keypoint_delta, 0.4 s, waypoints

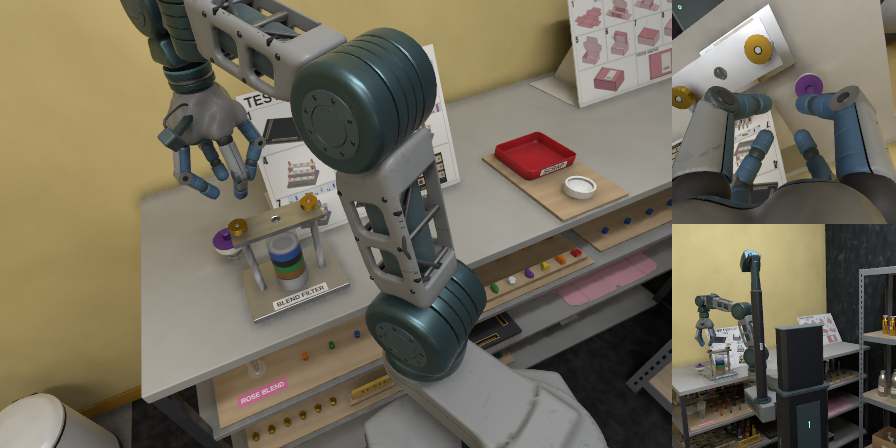R -210 347 481, -1 100 0, -63 0 78, 44, tips 0 -32 158, 31 0 157, 0 31 157, -31 0 157. Base. Camera 553, -7 69 72, 99 11 0

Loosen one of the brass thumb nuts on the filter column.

R624506467517500526487501473t500500500i500500500m500500500r499500500 B500500500
